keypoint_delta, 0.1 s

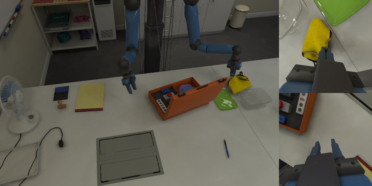R -55 1023 963, 25 95 -18, -58 0 -82, 39. L 753 1065 1172, 17 98 -13, -78 21 59, 8. Base. Camera 1182, 0 74 67, 100 0 0

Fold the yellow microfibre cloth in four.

R500500500 L498474510511499494503499499 B500500500
